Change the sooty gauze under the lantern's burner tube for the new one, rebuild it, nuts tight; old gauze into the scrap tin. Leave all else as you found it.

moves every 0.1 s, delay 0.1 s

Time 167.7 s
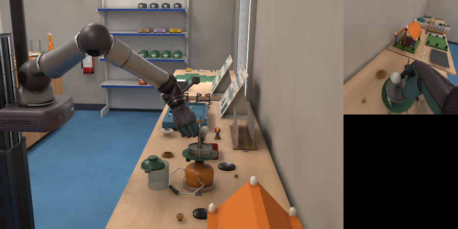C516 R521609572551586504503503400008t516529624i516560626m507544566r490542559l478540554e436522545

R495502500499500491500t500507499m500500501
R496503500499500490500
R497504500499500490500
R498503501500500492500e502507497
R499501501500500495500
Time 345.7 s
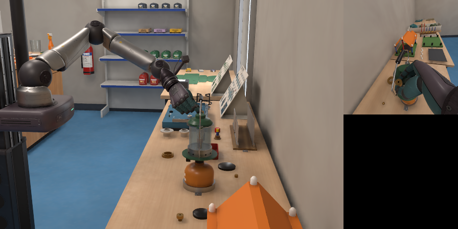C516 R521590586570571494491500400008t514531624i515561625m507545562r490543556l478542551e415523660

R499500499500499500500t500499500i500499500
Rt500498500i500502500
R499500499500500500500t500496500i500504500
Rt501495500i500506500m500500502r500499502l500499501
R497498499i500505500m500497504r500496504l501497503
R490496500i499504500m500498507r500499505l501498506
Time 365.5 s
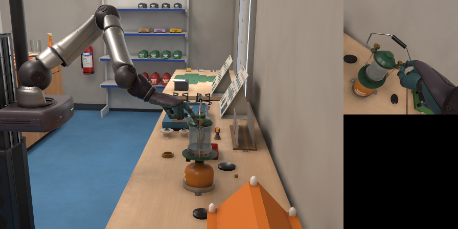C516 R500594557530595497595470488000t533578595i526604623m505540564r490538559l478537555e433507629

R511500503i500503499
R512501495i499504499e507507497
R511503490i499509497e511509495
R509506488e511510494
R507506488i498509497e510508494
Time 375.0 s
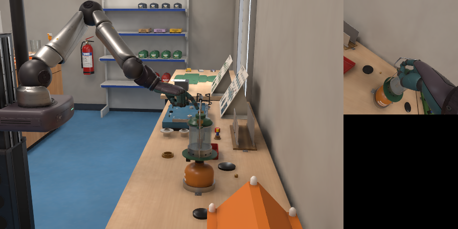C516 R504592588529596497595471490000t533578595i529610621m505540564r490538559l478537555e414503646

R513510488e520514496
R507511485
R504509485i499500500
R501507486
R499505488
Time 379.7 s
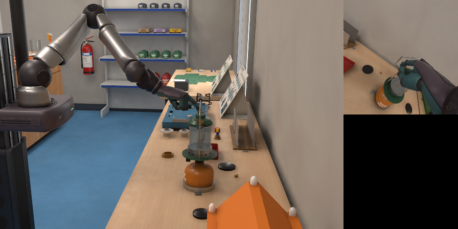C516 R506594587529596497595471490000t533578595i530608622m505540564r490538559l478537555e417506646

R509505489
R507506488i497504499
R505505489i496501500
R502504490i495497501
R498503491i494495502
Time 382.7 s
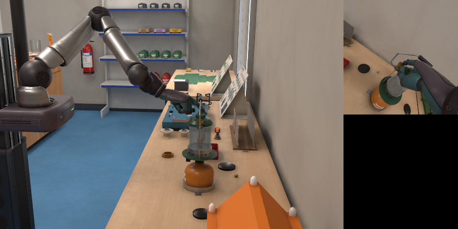C516 R508596582529596497595470490000t533578595i525616619m505540564r490538559l478537555e423509643

R488495503i502493503
R488496504i504492503
R490497507i505491503e492499506
R492499510
R496500513i506495502
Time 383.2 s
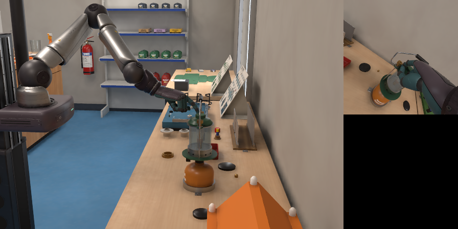C516 R504594582529596497595470488000t533578595i523609621m505540564r490538559l478537555e419506644

R502501514i507496502
R508501510i505499500
R512500503i503500500
R511501496i502504499
R510502491i501504499
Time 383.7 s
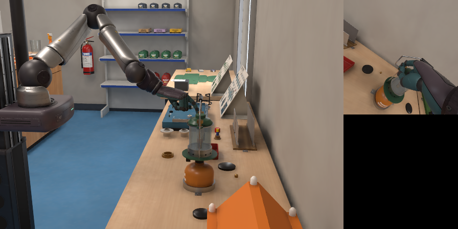C516 R506595587529596497595471490000t533578595i530602624m505540564r490538559l478537555e418506646

R508504490i500506498
R507505489i498507498
R505505489i495506498
R502503489i494504499e508507499
R500502491i493501500
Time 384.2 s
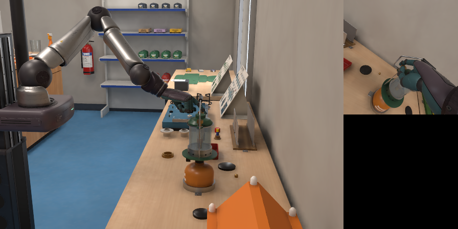C516 R510596585530595497595470491000t533578595i534612620m505540564r490538559l478537555e422509644

R498501493i495498501
Ri495497502
Ri496496502
Ri496495502
Ri497492503
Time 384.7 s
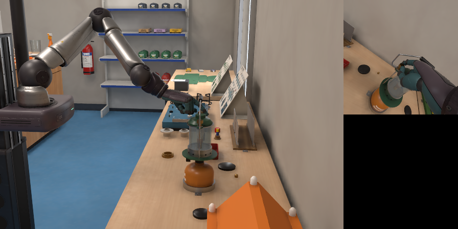C516 R510597583530595497595470490000t533578595i528615619m505540564r490538559l478537555e424510643

hold
Ri499492503
R496501498i500492503
R493500497i500492503
R491499496i501491503
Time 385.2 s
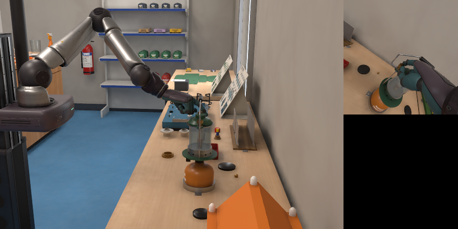C516 R510597582530595497595470490000t533578595i527613620m505540564r490538559l478537555e424510643

R490498496
R492493493i501490503
R494488490i502491503
R493484496i502493503
R489484504i502496501
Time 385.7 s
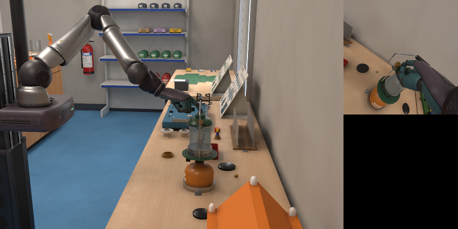C516 R508594580529596497595471489000t533578595i528604623m505540564r490538559l478537555e423507642

R482489510i501504499
R477496509i500503499e482493509
R480499504i500506498e488498508
R488501501i500504498
hold
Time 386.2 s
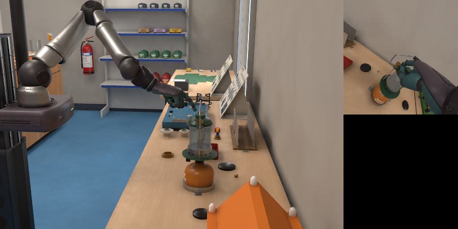C516 R501591583529595497595470490000t533578595i529607622m505540564r490538559l478537555e416503644

hold
Ri500501500
hold
R501502502
R506509507
R510512511
R511509511
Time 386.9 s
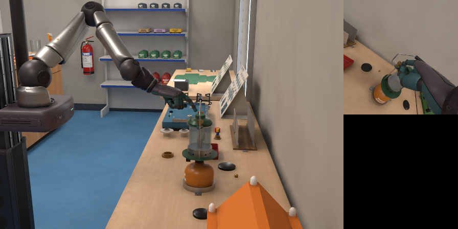C516 R502593584529596497595471490000t533578595i529610621m505540564r490538559l478537555e416504645

R511506508
R514506502
R515506496
R512507491
R510507489
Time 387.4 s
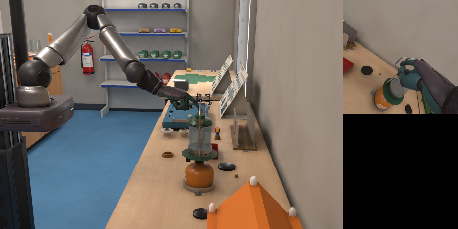C516 R507595587531595497595469491000t533578595i532610621m505540564r490538559l478537555e418507646

R506506489e511507496
R504505490e509507498
R501504490i496497502e507505498
R499503490i495497502e506503497
R496502491i494495503e503501498
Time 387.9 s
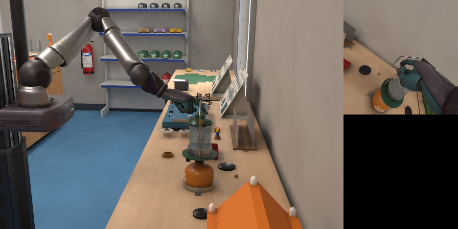C516 R510596584530595497595470491000t533578595i533614619m505540564r490538559l478537555e423510644

R493501492i494494503e501499499
R490499493i493491504e498497499
R490496491i494489504e498494497
R492490487i494488505e498491493
R493486488i497487505e496488492
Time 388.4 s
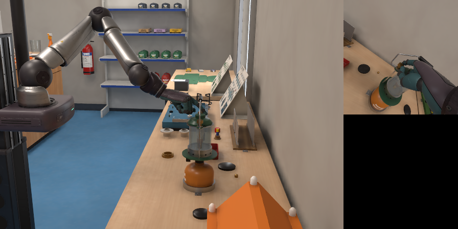C516 R509596581530595497595470490000t533578595i527615619m505540564r490538559l478537555e423509643

R491483499e488486497
R486487507i503501499e482486503
R479492511i504505498e480489508
R478498507i503505498e485494508
R484500503
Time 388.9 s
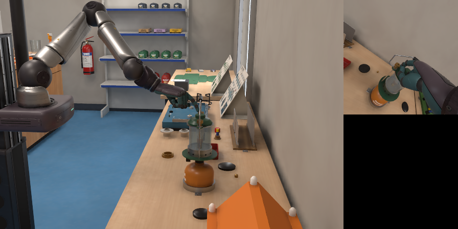C516 R503591582529596497595470490000t533578595i528608622m505540564r490538559l478537555e418504643

hold
hold
hold
R493498491
R487498481
R483498466e513498485
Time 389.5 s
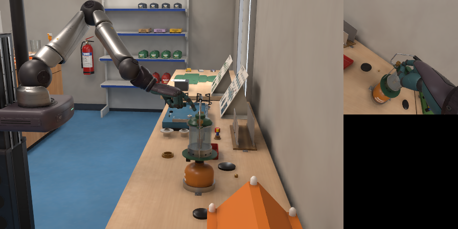C516 R500591582529596497595471490000t533578595i528609621m505540564r490538559l478537555e416503644

R483498456e521500479
R490499449e530503472
R498500448e534506468
R505501455e531508470
R508502466e524509476
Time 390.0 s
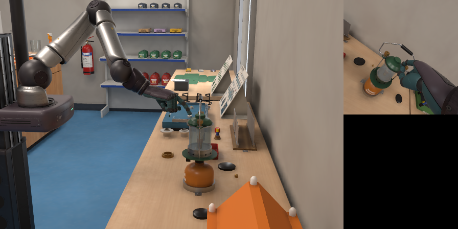C516 R495591565529596497595470490000t533578595i528609621m505540564r490538559l478537555e425503634

R510507485e516510489
R512512500e511512500
R512511509e505511506
R512506510e502507506
R513502505i501503499e502505502
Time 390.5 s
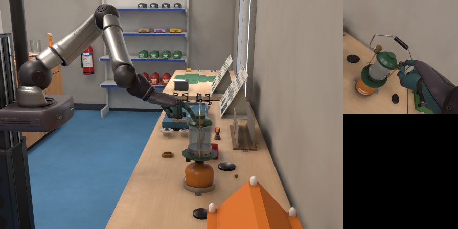C516 R500594558529596497595471490000t533578595i528607622m505540564r490538559l478537555e432507629

R514501499e505505498
R514504494
R512505490i500510497
R508506489i499510497
R506505489i498509497
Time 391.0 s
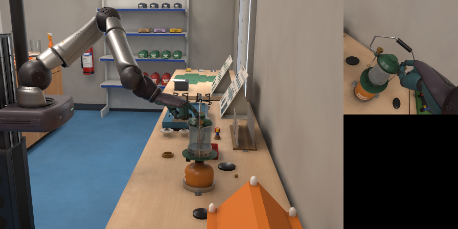C516 R505595560530595497595470491000t533578595i533605623m505540564r490538559l478537555e434509629

R503504489i497506498
R499502490i495502500
R495500492i495501500
R492498495i495499501
R490496497i495496502
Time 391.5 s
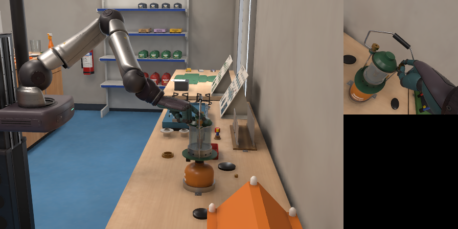C516 R507597556530595497595470490000t533578595i531619618m505540564r490538559l478537555e437511626

R489495499
R489494501i499493503
R488495502i499493503
R488496503i501492503e496497505
R488497505i503491504
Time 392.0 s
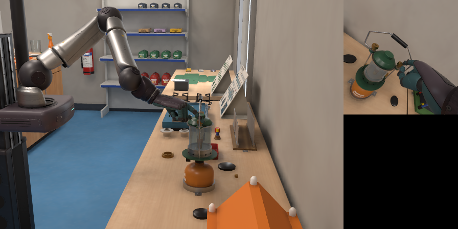C516 R503595555529596497595471489000t533578595i524618618m505540564r490538559l478537555e435509627

R491498509i505490504
R495499512i505489504
R500500514i506488504
R506501514i508489503
R510502511
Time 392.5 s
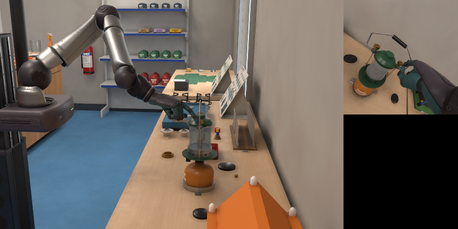C516 R500594557530595496595470487000t533578595i521612620m505540564r490538559l478537555e433507629

R514503507i511490503
R515506504i513493503
R514509502
R513510502i513500500
R512510502i512501500
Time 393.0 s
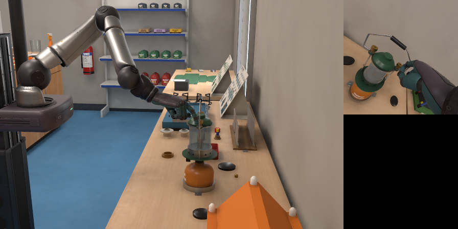C516 R504594556531595496594469486000t533578595i522597625m505540564r490538559l478537555e434509628

R510509502i511505499e508510497
R507507502i512509498
R503505503i511512497
R500504503i510514497
R497501505i509516496
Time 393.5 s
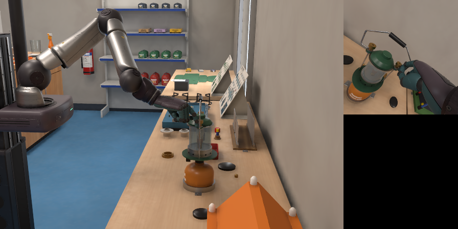C516 R505596554531595497594469487000t533578595i528591626m505540564r490538559l478537555e437511626

R495498506i509517495
R494495507i509518494
R493493508i509518494
R492493509i508517494
R493494509i508518492
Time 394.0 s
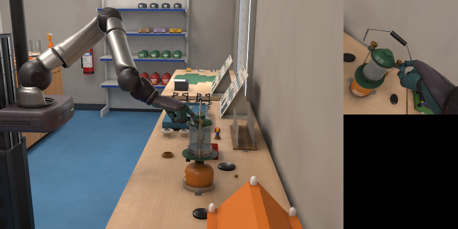C516 R502596554529596496595471488000t533578595i531600624m505540564r490538559l478537555e435509627

R495493508i507516492
Ri507517491
Ri507519490
Ri506520490
R501491503
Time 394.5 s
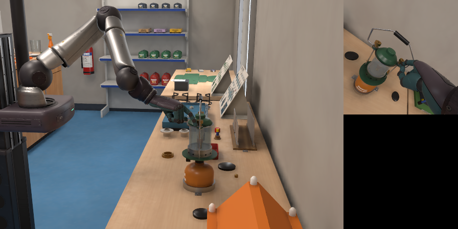C516 R500597556526597496596474488000t533578595i531607622m505540564r490538559l478537555e434508628

Ri505519490
R502490505
R501490508i505519490
R502490511i505519490
R505490514e496501508
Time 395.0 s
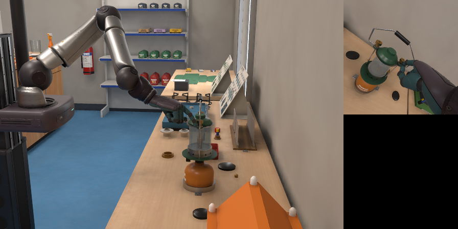C516 R500597556525597496596475488000t533578595i529609622m505540564r490538559l478537555e433508628

R510490512
R514491508i509518489
R517493503i509519489
R518496500i510524487
R517499498i511526488
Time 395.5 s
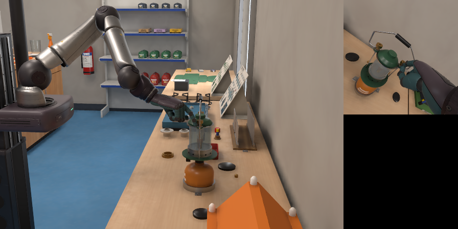C516 R501596558526596496596473487000t533578595i525601624m505540564r490538559l478537555e433508629

R517502497i511528487
R517504497
R516505498i509533485
R513505498i509535485
R510505499i507537484
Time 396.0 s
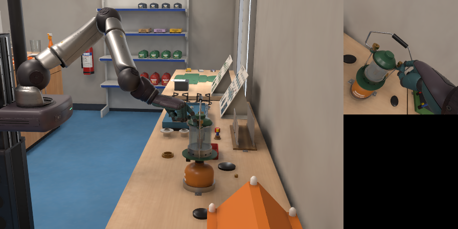C516 R503596555531595496595469489000t533578595i531593625m505540564r490538559l478537555e436510627

R508504500i506537484
R505500503i507536484
R505496500i504536483
R507489494i505534484e499496496
R506484495i504533481
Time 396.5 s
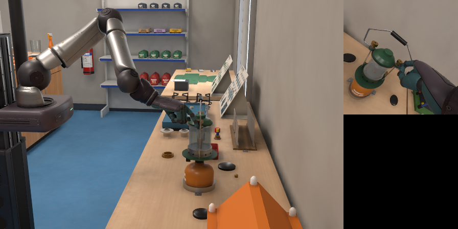C516 R503597553530595497595470489000t533578595i530602625m505540564r490538559l478537555e437510625

R501480502
R492479508i503534481
R483481510i503533481
R480481508i502531482
Ri502527484
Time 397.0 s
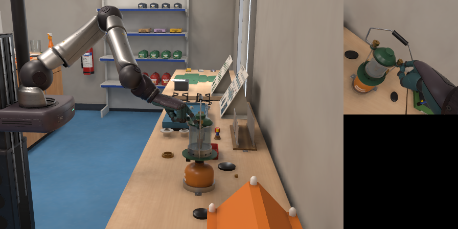C516 R501596554523597496597477490000t533578595i529606624m505540564r490538559l478537555e434507627

Ri502524485
Ri500497502
Ri499485510
Ri499484510
Ri499489506
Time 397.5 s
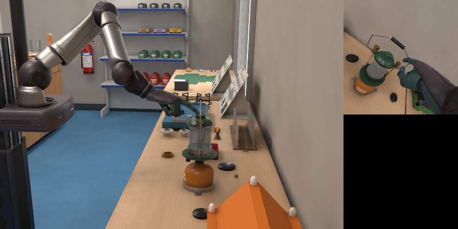C516 R498591556529596497595471490000t533578595i530625614m505540564r490538559l478537555e431504627

Ri499491504
hold
hold
hold
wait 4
R503501511e497503510
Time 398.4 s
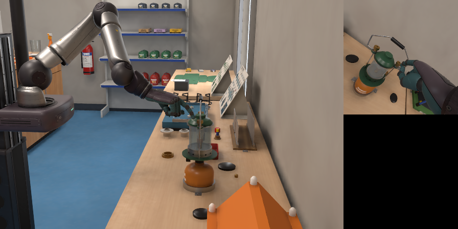C516 R498591556529596497595471490000t533578595i529610621m505540564r490538559l478537555e431504627

R508503521e493504516
R516504521e497507514
R521505511e504509506
R519508497e512511497
R513510488e516513492
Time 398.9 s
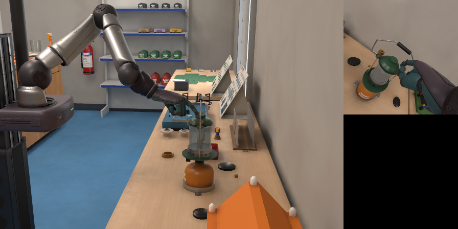C516 R503593562529596497595471490000t533578595i529610621m505540564r490538559l478537555e430506631

R507510485
R504509486
R502507487
R500504488
R497502489
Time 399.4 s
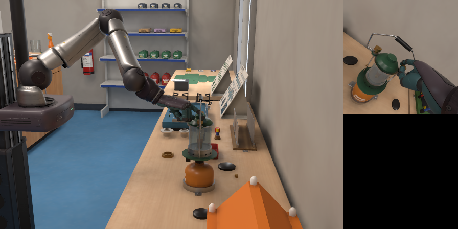C516 R507597558530595497595470491000t533578595i532614619m505540564r490538559l478537555e436511628

R493501492i495496502
R491499493i495495502
R490497493i494494503
R491491488i493492504
R492486485i493491504
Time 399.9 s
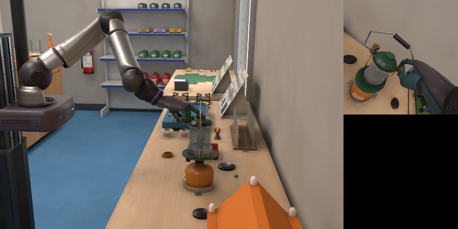C516 R506596556529596497595470491000t533578595i532618617m505540564r490538559l478537555e437511626

R490484492i495490504
R488485505i500494502e487489506
R482490511i503500500e485490511
R477496509e488492510
R481499504i502503499e493495506
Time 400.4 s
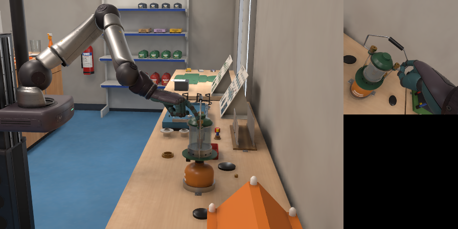C516 R501591555529596497595470490000t533578595i527608622m505540564r490538559l478537555e433506627

hold
hold
hold
R491495494
R481490488
R466481478
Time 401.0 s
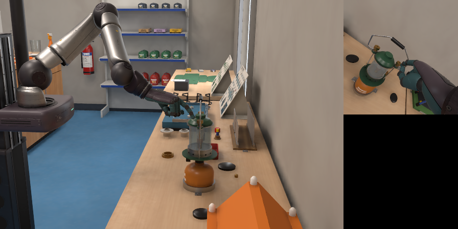C516 R497591556529596497595471490000t533578595i528610621m505540564r490538559l478537555e431505628

R454474471e489477481
R446470465e487475477
R445470465e487476476
R454476472
R466482480
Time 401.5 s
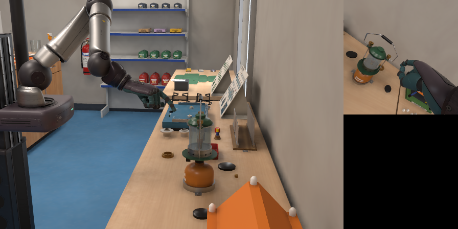C516 R479581544530595497595470490000t533578595i528610621m505540564r490538559l478537555e426496620

R481491488
hold
R497498498
hold
hold
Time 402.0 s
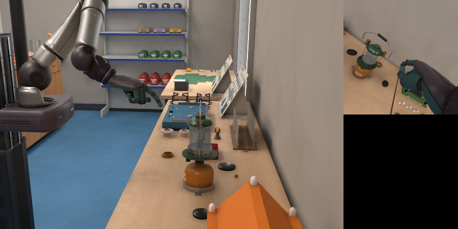C516 R470576539529596497595470490000t533578595i528610621m505540564r490538559l478537555e424492615

hold
Rt500499502
Rt499485515i498499501m500498511r500498504l500500501
Rt493453530i495497502m500510540r500496524l501496513
Rt488426527i494496503m499542557r498526557l500506539
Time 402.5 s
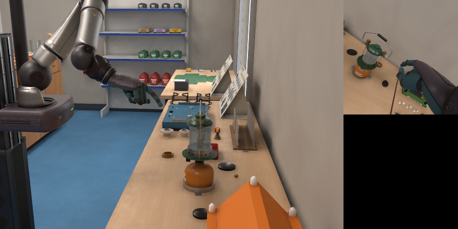C516 R470576539529596497595471490000t532569605i527610622m505538572r490536562l478537556e424492616

Rt486430512i495497502m499565544r497563556l496539551
Rt488454498m499554518r498564533l495567531
Rm500528502l495555507
Rm500509499r500517498
Rm500503500r500510498l499508497
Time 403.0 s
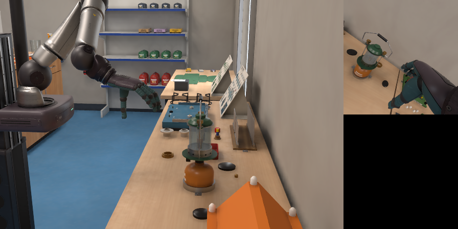C516 R470576539529596497595471490096t516489623i521606624m504604625r488599623l473597606e424492616

Rl499506497
hold
hold
hold
hold
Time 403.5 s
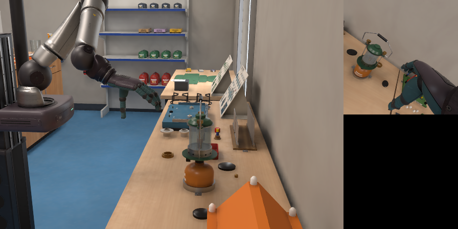C516 R470576539529596497595471490096t515488623i521606624m504606625r488607622l471605602e424492616

hold
hold
hold
hold
hold
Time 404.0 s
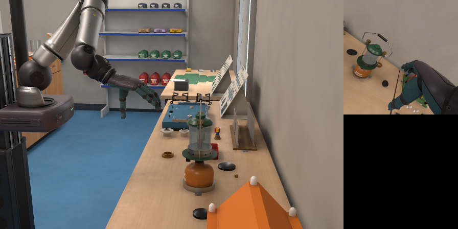C516 R470576539529596497595471490096t515488623i521606624m504606625r488607622l471605602e424492616

hold
hold
hold
hold
hold
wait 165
done
